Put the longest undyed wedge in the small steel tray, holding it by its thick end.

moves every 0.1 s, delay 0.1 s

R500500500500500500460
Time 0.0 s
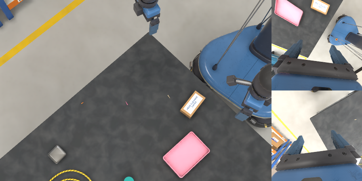C570 R514786420499600499545500411094e584747454 L593775337498600499548502588094e659741377

R501498496499497499460 L500499500
R503496491498493499460 L499497499499500501500
R506494484496487498500 L497495498498500503500
R508491477494481497460 L496493498498500504500
R509489473492478497460 L495490497497500505500
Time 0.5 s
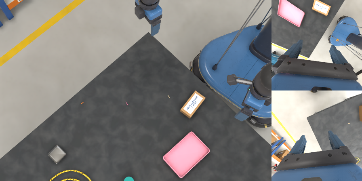C570 R516785414502600495558495418070e584747453 L592773337495600497548505588094e659741377

R511488470490476497467 L494488496496500507500
R511488469490475497500 L493486496495500508500
R511487469490475498500 L492485495495500508500
R512487470489475499500 L492484495495500509500
R511487471488475500500 L491483495494500510500
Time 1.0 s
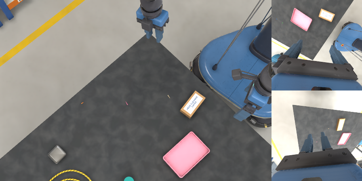C570 R522777396513597478590479461030e580744447 L587765334479597488546520587094e661743378

R511487471487476501500 L491483495494500509500
R512487471487476502500 L491483494494500509500
R512487471487477503500 L491483494494500510500
R512487471486477503500 L491483495495500509500
R511487472486477503500 L492484495495500508500
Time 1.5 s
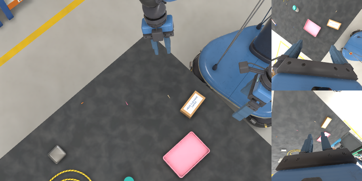C570 R528771381522591465598479506030e578742444 L583757331464591479541536584094e663744379

R511487472485478504500 L493486496495500508500
R511487474485479505500 L494488497496500507500
R510488477486481505500 L495489497497500506500
R508490481488485504500 L496491497497500504500
R506493486491490504500 L497494498498500503500
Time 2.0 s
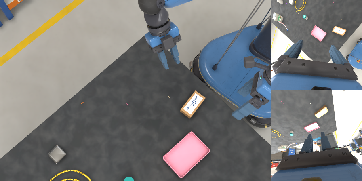C570 R534764366532581451587496550030e576740440 L579749329452583471535548580094e664745380

R503496492495494502500
L500499500
R500500500
hold
hold
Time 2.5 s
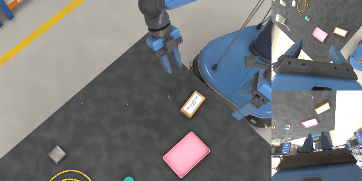C570 R535763363533580449584500554030e576740439 L578749329451582471535549580094e664745380

R500501500 L500501500
R500505500e500506500 L500505500e500506500
R500510501e500512500 L500511500e500512500
R500515500e500517500 L500515500e500517500
R500520500e501520500 L500519500e500519501
R500524500e501521501 L500524500e502522501
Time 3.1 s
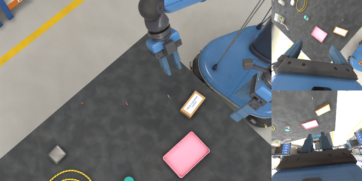C570 R535770363533580449584500554030e576747439 L578756329451582471535549580094e665752380

R500526500e501522501 L500526500e503522502
R500523500e501521501 L501523501e502521501
R501520501e501520500 L501520501e501520501
R500517500e500519500 L500518500e500519500
R500518500e500520500 L500519500e500520500
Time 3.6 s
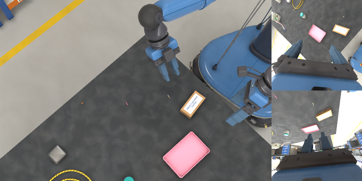C570 R535782364533580449584500554030e577756439 L578767329451582471535549580094e665761380

R500520500e500521500 L500520500e500521500
R500521500e501521500 L500521500e500521500
R500519500e500521500 L500519500e500520500
R500519500e500520500 L501519500e500520500
R500520500e501520500 L501519500e500520501
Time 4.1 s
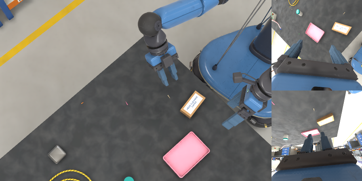C570 R535794363533580449584500554030e576769439 L578780328451582471535549580094e665775380

R501520501e501520500 L500520500e500520501
R501519501e501520500 L500520500e500520501
R500519500e500520500 L500519501e500520500
R500519500e500520500 L500519501e500520500
R500519500e500520500 L500518500e500520500
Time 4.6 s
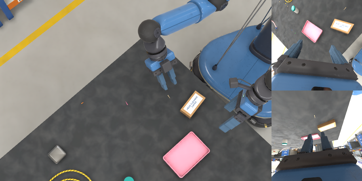C570 R535804363533580449584500554030e577778439 L578790329451582471535549580094e665783380

R500519500e500520500 L500519500e500520500
R500519500e500520500 L500519500e500520500
R500517500e500520500 L500517500e499520500
R500512500e499518499 L500512500e498518499
R500506500e499511499 L501507500e498511499
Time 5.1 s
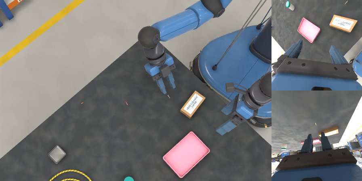C570 R535814363533580449584500554030e576789439 L578800329451582471535549580094e665795380

hold
hold
hold
hold
hold
R501503499
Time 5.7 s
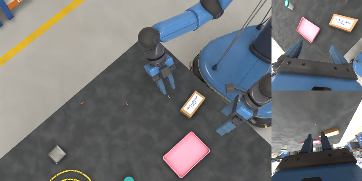C570 R535815363533580449584500554030e576792439 L579801329451582471535549580094e664797380

R501505499500500501500
R502506498501500501500
R502507497
R503509496501500501500
R503511496501500501500
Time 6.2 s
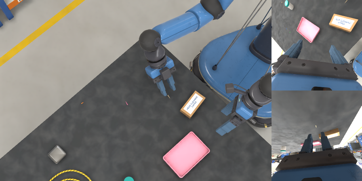C570 R535818362532580450584500554030e577793439 L579801329451582471535549580094e664797380

R503510496501500501500
R502508497501500501500
R502506498
R501504498
R501502499
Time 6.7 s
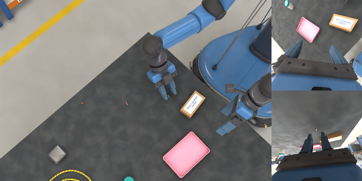C570 R537823360531582452584500554030e579793438 L579801329451582471535549580094e664797380

R501501499
hold
R500500500
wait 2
R500501500501500500494
R501502500
